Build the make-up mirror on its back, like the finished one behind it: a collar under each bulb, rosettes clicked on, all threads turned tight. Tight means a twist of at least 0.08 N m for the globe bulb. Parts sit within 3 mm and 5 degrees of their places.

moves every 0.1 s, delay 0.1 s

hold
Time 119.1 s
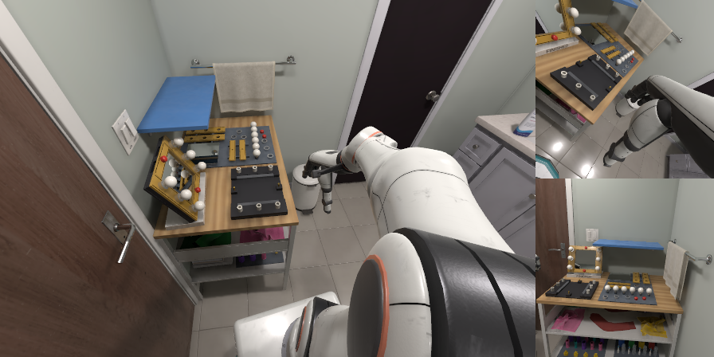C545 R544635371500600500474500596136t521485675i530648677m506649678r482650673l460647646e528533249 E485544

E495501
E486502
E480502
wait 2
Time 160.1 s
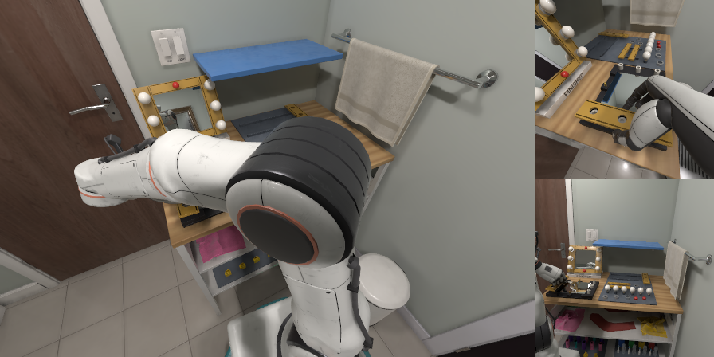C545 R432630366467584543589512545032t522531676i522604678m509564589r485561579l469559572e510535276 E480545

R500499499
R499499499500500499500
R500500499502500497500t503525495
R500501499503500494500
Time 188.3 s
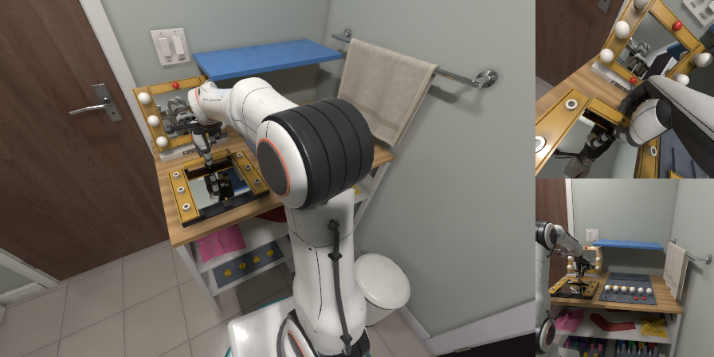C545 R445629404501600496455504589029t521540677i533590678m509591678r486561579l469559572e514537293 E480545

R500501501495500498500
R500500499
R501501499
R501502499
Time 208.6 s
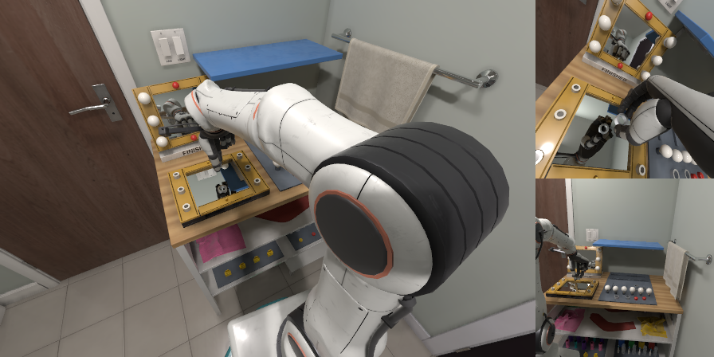C545 R453619386501600498471502596026t522543677i534590678m509591678r486560580l469559572e523532275 E480545

R449500503501489502500
R453502502501490501500
R464505502501492501500
R473507501500493502500
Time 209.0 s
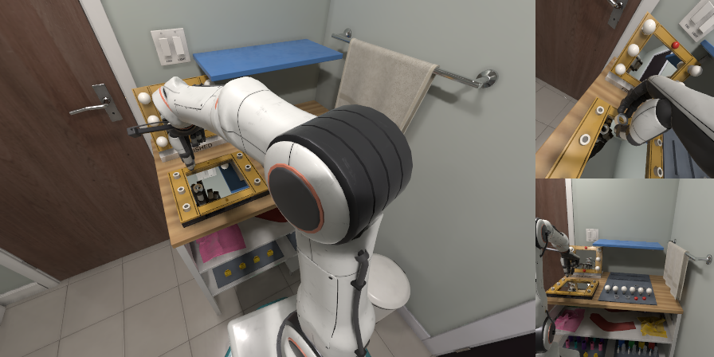C545 R431620387501600499456501590026t522543677i534590678m509591678r486560580l469559572e515535284 E480545

R484507501500495502500
R492506501501497501500
R497503500t499508498r499501499
R500501500
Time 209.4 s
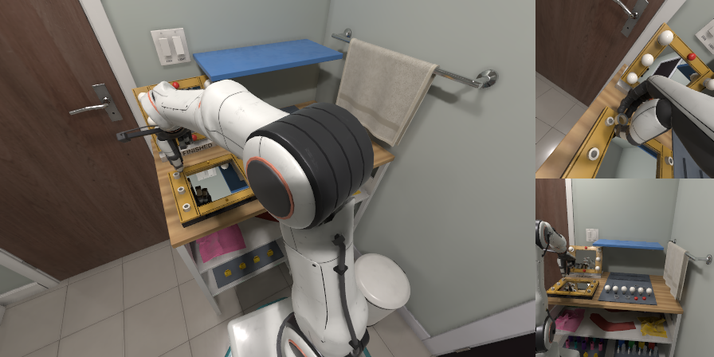C545 R425622387501600499450501587026t522543677i534590678m509591678r486560580l469559572e512536286 E480545

hold
hold
hold
hold
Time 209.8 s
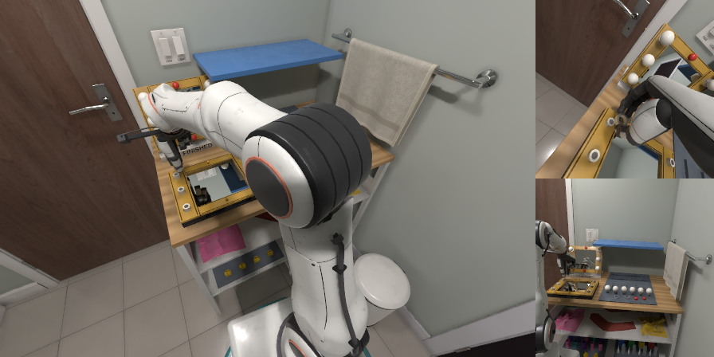C545 R424623388500600500450501587026t521543677i534590678m509591678r485561579l469559572e512536286 E480545

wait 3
R501498499
hold
hold
R502499499
hold
R501499499499500500500
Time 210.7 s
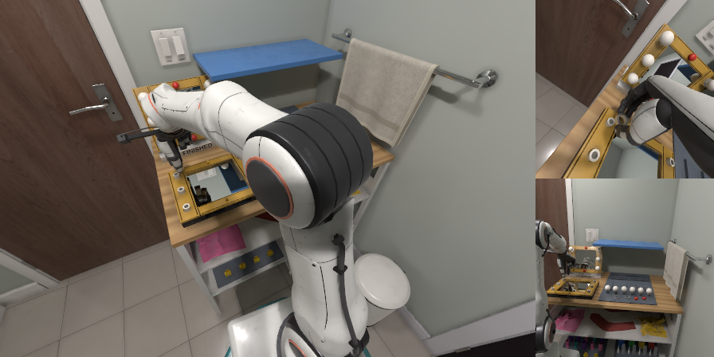C545 R425623387500600500450501587026t521543677i534590678m509591678r485561579l469559572e512536286 E480545

R496500498497500498500
R493502496494500496500
R492505496492500496500
R494506497492500496500
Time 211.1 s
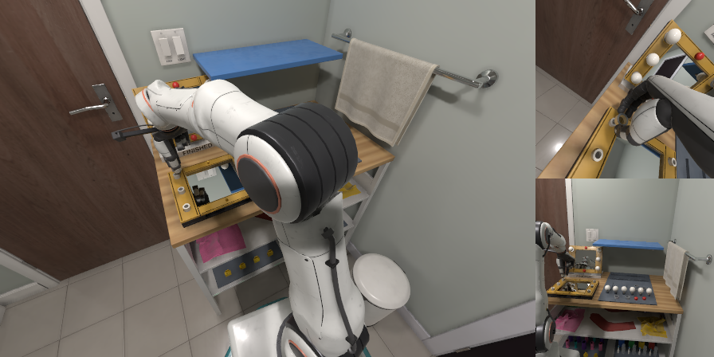C545 R423624386504600493450508586026t521543677i534590678m509591678r485561579l469559572e510537288 E480545

R497505499494500496500
R499503499495500497500
R500503499
R501504500
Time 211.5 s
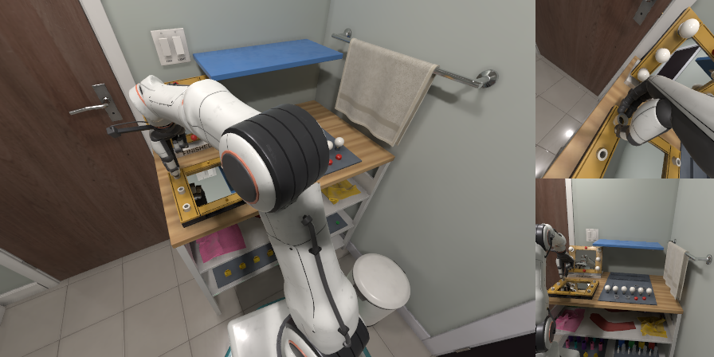C545 R421626385509598484451518585026t521543677i534590678m509591678r485561579l469559572e505540294 E480545

R502503499
hold
R502499498501500501500
R503499497502500502500
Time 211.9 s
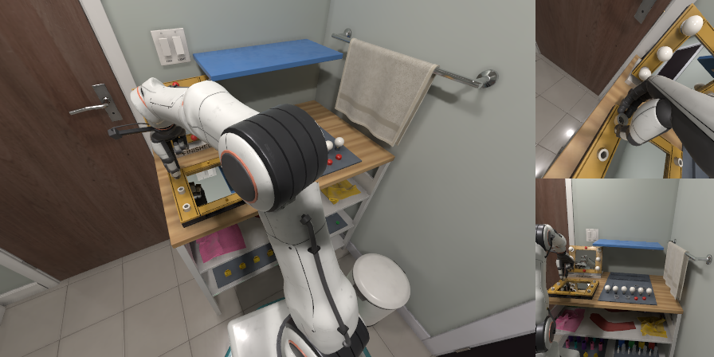C545 R421628385509598484451518585026t521543677i534590678m509591678r485561579l469559572e505540294 E480545

R503499496505500503500
R503500496508500504500
R503501497509500505500
R502502497509500505500
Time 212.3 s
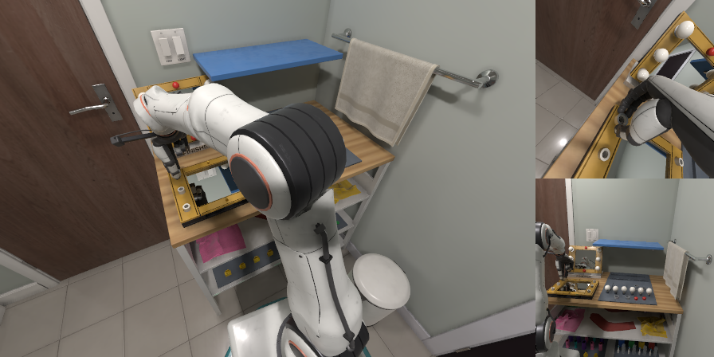C545 R422628384504600493450508586026t521543677i534590678m509591678r485561579l469559572e508538290 E480545

R502504498
R501504498502500501500
R501502500
hold
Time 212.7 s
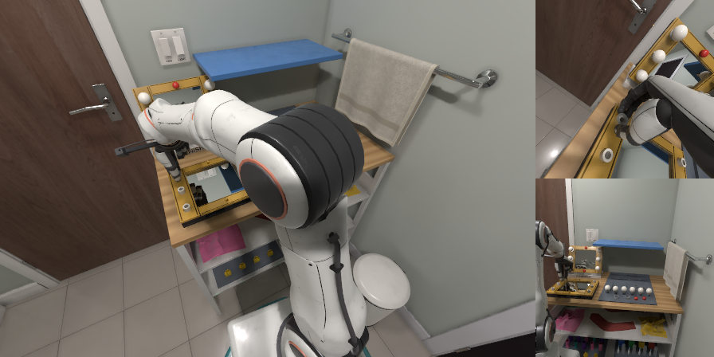C545 R422630384501600500450501587026t521543677i534590678m509591678r485561579l469559572e511536286 E480545

R502499500
hold
Rt500506499i499498500r500501500
Rt500502500i500499500m500498500r500501500
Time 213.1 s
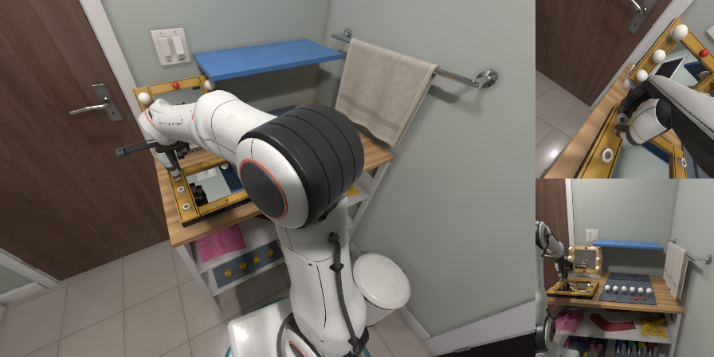C545 R422630384501600500450501587026t521543677i534590678m509591678r485561579l469559572e511536286 E480545

Rt500499500i500501500m500501500r500500499
Rt500499500m500502500r500499500
Rt500498500i500502500m500502500
Rt500498500i500503500m500502500
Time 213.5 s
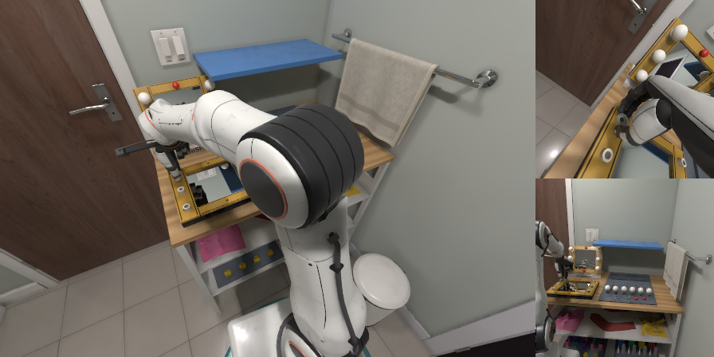C545 R422630384501600500450501587030t521541677i534591678m509593678r486560579l469559572e511536286 E480545

Rt500498500i500503500m500502500
Rt500498500r500499505l501498504
Ri500501500l500498504
Ri500501500r500498510l501498508
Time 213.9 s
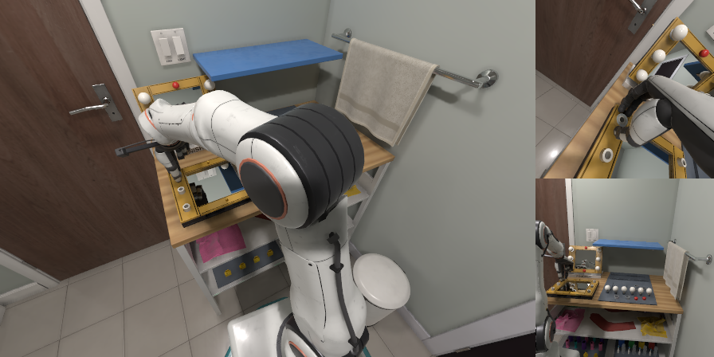C545 R422630384501600500450501587035t521538677i534594678m509595678r486559582l469558575e511536286 E480545

R501498499t500498500i500502500m500502500l501498506
R501493499i500503500r500499506l500500504
R502488500i500502500m500502500r500500503l500500502
R506485502500503501500r500500503l501500502
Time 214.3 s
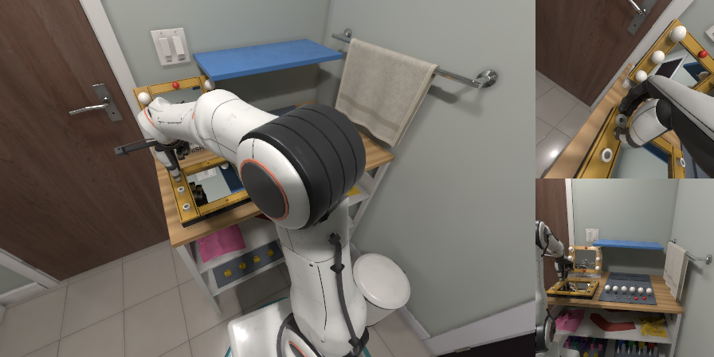C545 R422628384501600500450501587039t521537677i534597678m509597678r486557592l469556582e511536286 E480545

R511485503500506501500l501500502
R520484504500508501500l501500502
R530484505499511501500
R542486506499514501500l500499501
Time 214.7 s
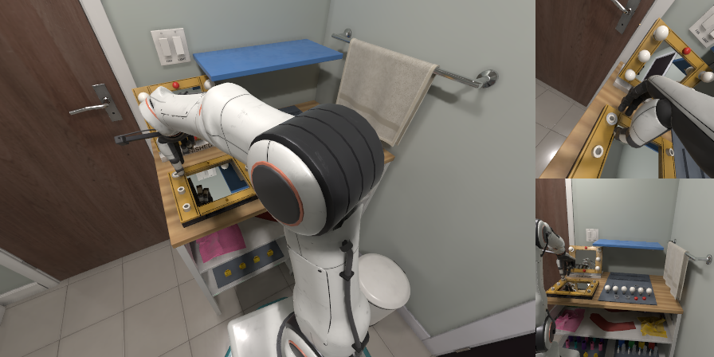C545 R428622386499600499459500591039t521537677i534597678m509597678r486557594l470556584e514535284 E480545

R550489506499515500500
R554493505499515499500
R554495505499516499500
R554496504500516499500
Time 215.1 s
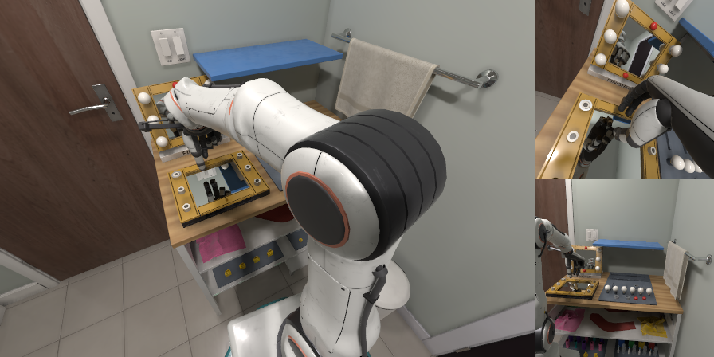C545 R452618389497600498484501599039t521537677i534597678m509597678r486557594l469555585e523532276 E480545

R555497504500515498500
R555498503500515498500
R555498503500516498500
R554498502500516498500
